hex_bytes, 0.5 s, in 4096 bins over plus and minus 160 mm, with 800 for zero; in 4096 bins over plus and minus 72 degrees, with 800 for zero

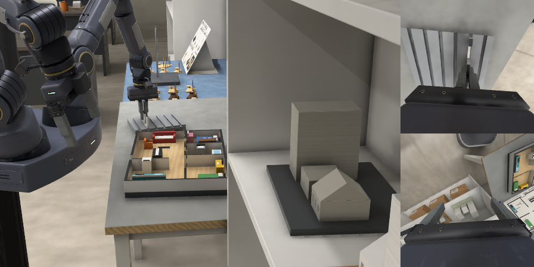R -252 370 1119, 23 96 15, 24 -21 95, 110. L -234 661 2109, 0 100 0, -95 0 -31, 5. Base. Camera 709, -1 33 94, 100 2 0

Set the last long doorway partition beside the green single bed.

8017FB8008008008000009CE80C57C8077FF95DFFF800800800
